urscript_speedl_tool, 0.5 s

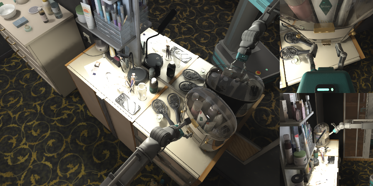R 185 951 378, 68 61 39, 50 0 -87, 48. Camera 1125, -3 85 53, 100 4 0

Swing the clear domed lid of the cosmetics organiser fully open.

speedl(in_tool([0.039, -0.002, 0.033, -0.01, 0.06, 0.01]), a=5)
rq_move(253)
